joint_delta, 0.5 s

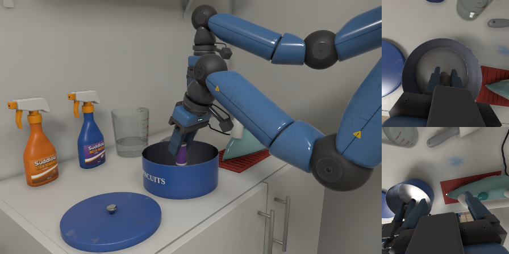R joints -21 59 53 0 -112 21, 676 10 1054, 0 0 -100, 0 -100 0, 94. L joints -4 19 102 -2 -94 4, 625 181 954, 45 -1 -89, 0 -100 1, 27. Torso joints 687. Camera 104 740 1217, 63 -73 -26, -76 -65 -1

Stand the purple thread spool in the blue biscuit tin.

L496468456495579504491
